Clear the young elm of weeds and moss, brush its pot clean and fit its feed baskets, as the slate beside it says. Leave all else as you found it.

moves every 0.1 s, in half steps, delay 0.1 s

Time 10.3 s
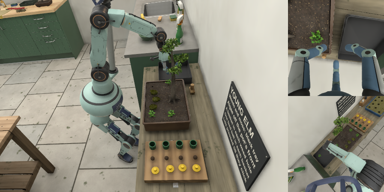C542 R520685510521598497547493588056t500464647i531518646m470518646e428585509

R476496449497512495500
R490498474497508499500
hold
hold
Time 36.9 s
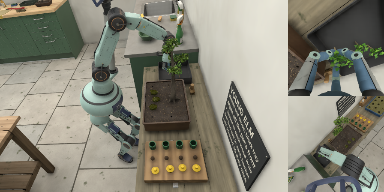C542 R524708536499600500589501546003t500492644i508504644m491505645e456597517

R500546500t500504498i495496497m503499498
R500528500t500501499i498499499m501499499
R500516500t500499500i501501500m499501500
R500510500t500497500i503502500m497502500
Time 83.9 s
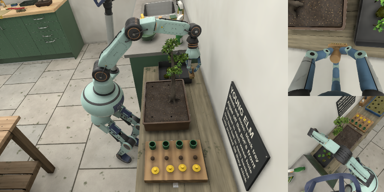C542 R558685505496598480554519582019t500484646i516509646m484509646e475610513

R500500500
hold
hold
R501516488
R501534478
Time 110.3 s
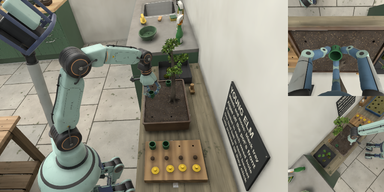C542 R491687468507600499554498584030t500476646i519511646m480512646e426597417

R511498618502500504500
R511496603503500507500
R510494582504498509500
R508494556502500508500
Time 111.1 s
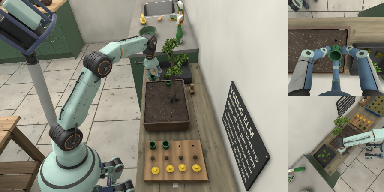C542 R493686498500600500554500584030t500476646i519511646m480512646e435612434

hold
hold
R494516501m514490493
R488534503497500499500
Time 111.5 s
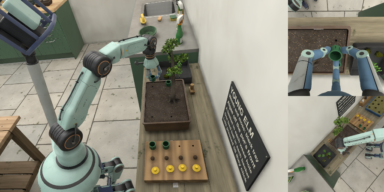C542 R493687498500600500554500584030t500476646i519511646m480512646e435612434

R488538503
R492534502
R496534500
R498532501
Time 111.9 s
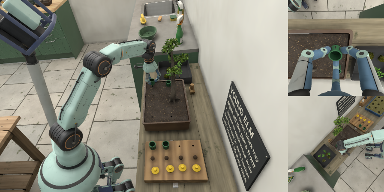C542 R491695498500600499554501584030t500476646i519511646m480511646e435613435

R500530500
R500526500
R500516500
hold
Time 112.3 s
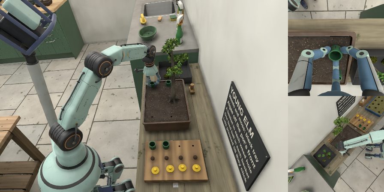C542 R491701498500600499554501584030t500476646i519511646m480511646e436614436

hold
Rt500510496i490493495m511493495
Rt500503499i496498499m504497499
Rt500499500i501501500m499500500
Rt500497500i503502500m497502500
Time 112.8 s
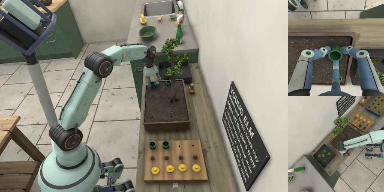C542 R491701498500600499554501584031t500475646i519511646m479512647e436614436

Rt500495500i504502500m496502500
hold
Rt500498500i503502500m497502500
Rt500499500i503502500
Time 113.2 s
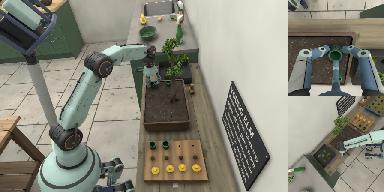C542 R491701498500600499554501584041t500470647i523514646m475514647e436614436

R500496500
R500478500m499501500
R500460496i501500500
R499454483499498498500
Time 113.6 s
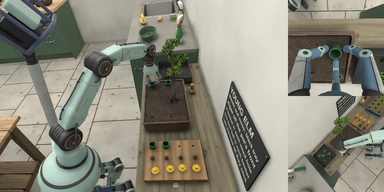C542 R491696498500600499554501584044t500470647i526515646m474515647e435613435

R498456463
R498470435499500498500
R498486410501500497500
R498494393501500497500
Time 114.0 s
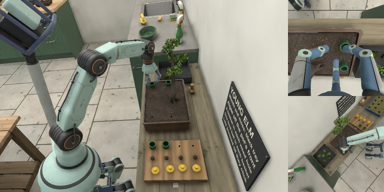C542 R491689485502600499554500584044t500470647i526515646m474515647e431603426

R498496382500500496500
R497498380
R498500377498500496500
R503502379499500494500
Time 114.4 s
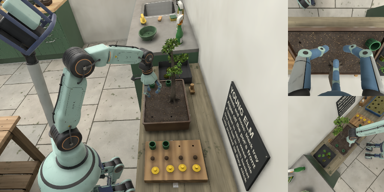C542 R490689459505600500554497584044t500470647i526515646m474515647e423593411

R506504376501500493500
R511506378501500493500
R517510381502500490500
R523516383503500488500
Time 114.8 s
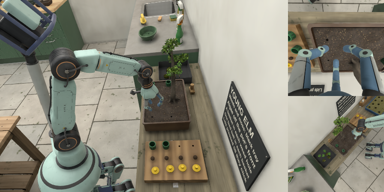C542 R493691432512599502553492584044t500470647i526515646m474515647e415588401

R527518383503500488500
R528520385503500488500
R532520388503500488500
R530520393503500488500
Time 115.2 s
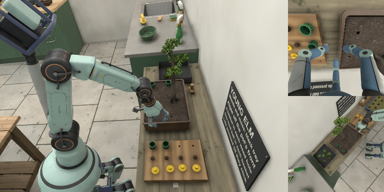C542 R499695407521598506552483584044t500470647i526515646m474515647e413587397

R525518407503500488500
R519512427502500490500
R514508449
R508506474499502498500
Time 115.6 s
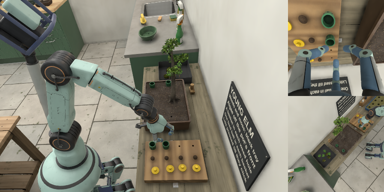C542 R504698390527596509550478584044t500470647i526515646m474515647e416588394

R503502492499502498500
R500500500499500498500
hold
R500504500
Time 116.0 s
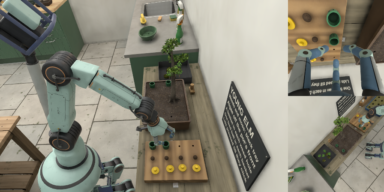C542 R504698389528596508551478583044t500470647i526515646m474515647e416588394

R500522500
R502542499
R503550501
R502550499
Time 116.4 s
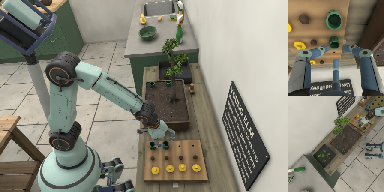C542 R505705389528596508551478583044t500470647i526515646m474515647e421589394

R500546500
R500536500
R500520500
hold
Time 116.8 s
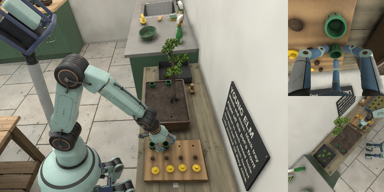C542 R505713389528596508551478583044t500470647i526515646m474515647e426592393

hold
Rt500505500i496498500m504497500
R500500500501500502500i492495500
Rt500505500i497498500m504497500
Rt500505500i496498500m504498500
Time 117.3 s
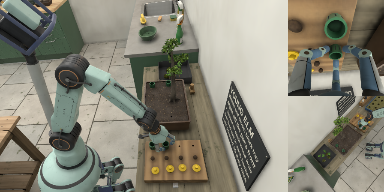C542 R504713389528596509551478583036t500474647i522512646m477513647e427592393

Rt500499500i500501500m505498500
Rt500503499i496498499m504498499
Rt500508497i490494496m510494496
Rt500511496i488493495m511494495
Rm511494495
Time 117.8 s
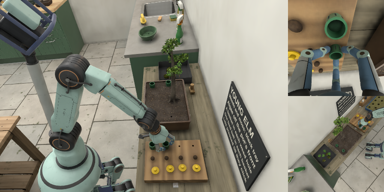C542 R504713389528596509551478583032t500475647i520511646m479512647e427592393

hold
R500500500m511493494
Rt500510496i489493494
Ri488493494
R500496500m511493495
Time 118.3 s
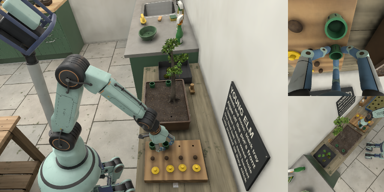C542 R504713389528596509551478583032t500475646i520511646m479512646e427592393

R500480500t500511496m512493495
R500460500i487493494m512493494
R501442502i487492494
R502434504t500512495m513492494
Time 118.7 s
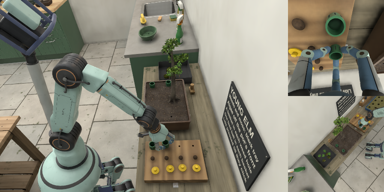C542 R504707389528596509551478583031t500475646i520511646m479512646e421589394

R504434514i486491493m513492494
R510440526t500513495
R518450553i485491493m514491494
R525460577
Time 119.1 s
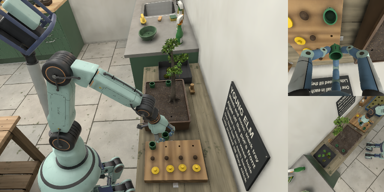C542 R506693393528596508551478583031t500476646i520511646m480512646e415587395

R531468598
R533474608501500502500
R531484600
R530490588501500502500
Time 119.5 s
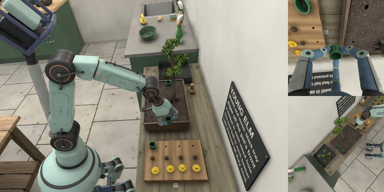C542 R512687415527596508551479583031t500475646i519511646m479511646e419589399

R522494571501500502500
R515498550501500502500
R507498525
R503500507
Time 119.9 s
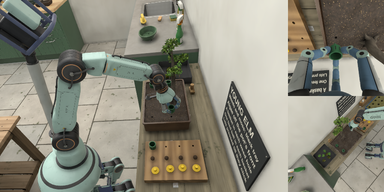C542 R517686428525597507552480583031t500475646i519511646m479511646e424592402

hold
hold
R496516500499500503500
R493534499498500505500
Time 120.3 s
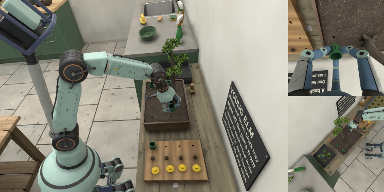C542 R516687429525597507552480583031t500475646i519511646m479511646e424592402

R493538499497500504500
R496534500497500504500
R498530501
R500532500
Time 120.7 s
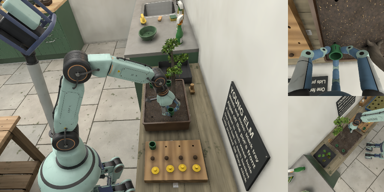C542 R516695428522597506552483584031t500476646i519511646m479511646e428594403

R499530498
R500524500i486490493m514491493
R498514501
hold
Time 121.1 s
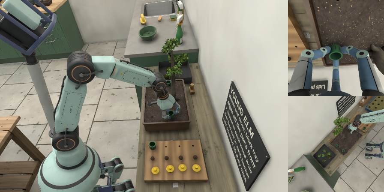C542 R516700428522597506552483584031t500475646i519511646m479511646e430595404

hold
hold
Rt500507497i493495497m507496497
Rt500501500i499500500m501500500
Rt500498500i502501500m498501500
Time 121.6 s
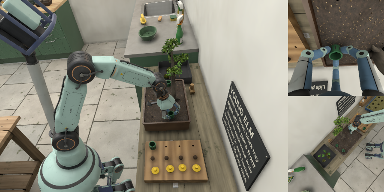C542 R516700428522597506552483584032t500475646i520511646m479512646e430595404

Rt500496500i504502500m497502500
Rt500496500m497502500
Rt500497500
Ri503502500m498501500
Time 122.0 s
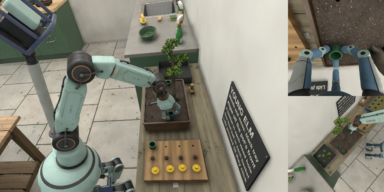C542 R515700428522597506552483584040t500471647i523513646m476514646e430595404

Rt500499500
R497488499m499501500
R493468499i501501500
R484456490i501501500
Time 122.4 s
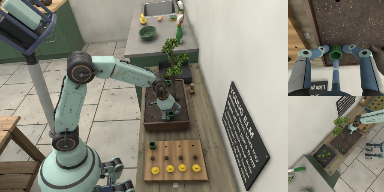C542 R515698428522597506552483584043t500470647i525515646m474515646e428594403

R473460475499500503500
R463476453497500508500
R454500431497500512500
R443516412496500515500
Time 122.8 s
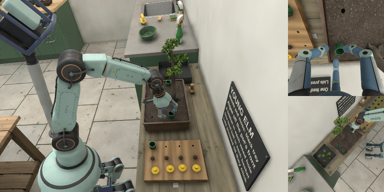C542 R508692421518598505553486584044t500470647i526515646m474515646e420590400

R439522403494500516500
R438522401495500518500
R440522405495500518500
R453518423495500513500
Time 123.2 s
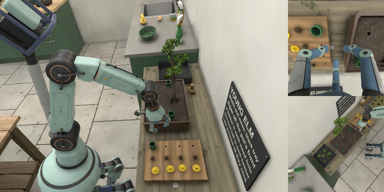C542 R494696400507600503554494584044t500470647i526515646m474515646e416588396

R464512442496500511500
R477508465496500506500
R491504485497500504500
hold
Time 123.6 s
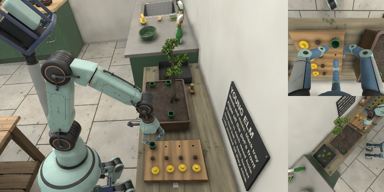C542 R487699389501600501554499584044t500470647i526515646m474515646e415587395

hold
hold
R501522502
R500544504
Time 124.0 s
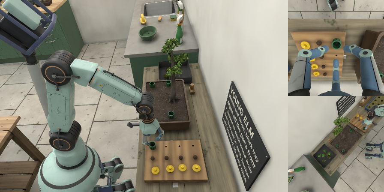C542 R487699389500600500554500584044t500470647i526515646m474515646e417588395

R500550504498502501500
R500548504
R501544502
R500538500
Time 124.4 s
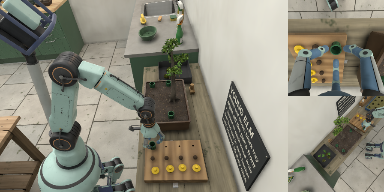C542 R487710390500600499555501584044t500470647i526515646m474515646e423590395

R500522500
hold
hold
Rt500505500i496497500m504497500
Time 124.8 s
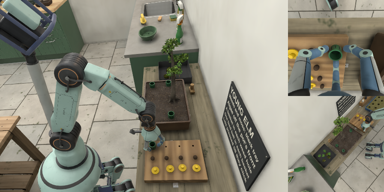C542 R487714390500600499555501584044t500470647i526515646m474515646e425591395

Ri492495500m508495500
Rt500505500i495497500m504498500
Rt500505500i496498500m504498500
Rt500503499i498499499m502499499
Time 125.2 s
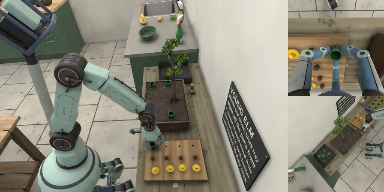C542 R487714390500600499555501584034t500475647i521512647m479512647e425591395

Rt500507497i491495496m509495496
Rt500511495i485491493m515492493
Rt500513495i483490492m517491492
Rt500512495i484491492m516491492
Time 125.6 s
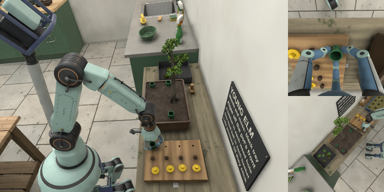C542 R487714390500600499555501584030t500476646i520512646m480511646e425591395

hold
hold
R500480500
R500458500
R500442500
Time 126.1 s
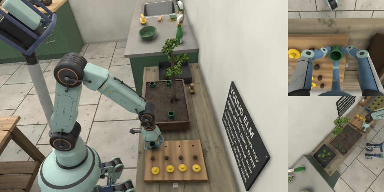C542 R488711390500600499555501584030t500476646i520512646m481511646e422590395

R501434502
R501434513
R502438528
R506448555
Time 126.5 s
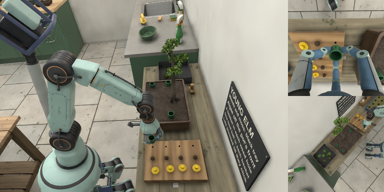C542 R488697392500600499555500584030t500476646i520512646m480511646e414587396

R509460580
R510468601
R511476609
R510484606502498499500
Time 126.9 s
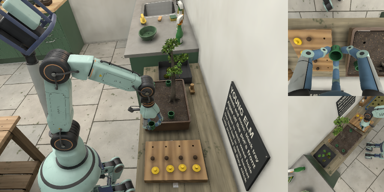C542 R489688410500600499555501584030t500476646i520512646m480511646e413587398

R508490593
R507494572504500500500
R506498550
R503500525
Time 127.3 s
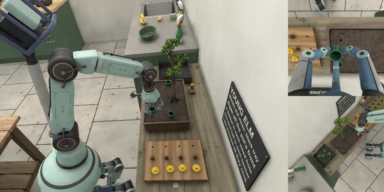C542 R491686428500600500554500584030t500476646i520512646m480511646e417589401

R500500509
R500500500
hold
hold
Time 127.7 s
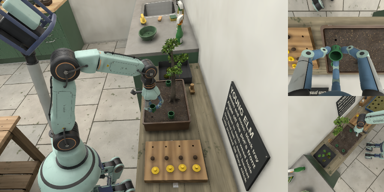C542 R491686431500600500554500584030t500476646i520512646m480511646e417589402

hold
R492518502
R486534502497500499500
R487538500
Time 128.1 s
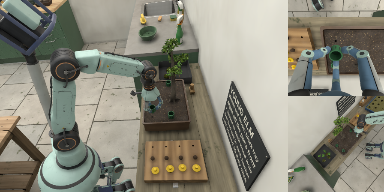C542 R490690431500600500554500584030t500476646i520512646m480511646e417589402

R491536500
R496534502
R498532501
R498528501
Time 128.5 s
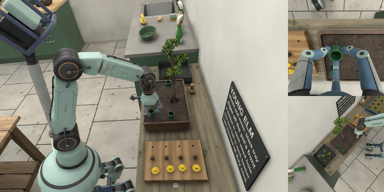C542 R489697431500600499554501584030t500476646i520512646m480511646e419590403

R500524500
R500516500
R500506500
hold
